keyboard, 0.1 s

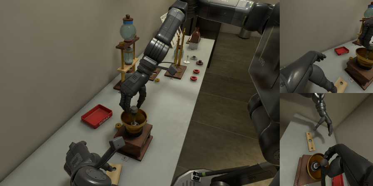R -11 438 518, -1 100 0, -79 0 -61, 26, tips 15 26 125, 23 68 125, 6 67 125, -10 40 66, -21 40 59. L -125 485 338, 19 83 53, 80 18 -57, 96, tips 15 12 123, 21 -106 124, 4 -106 125, -13 -107 122, -28 -104 102. Base. Camera 650, 1 58 81, 100 -2 0

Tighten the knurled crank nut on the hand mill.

R> x6 thumb 0 -4 -1 index 0 -1 0 middle 0 -2 0
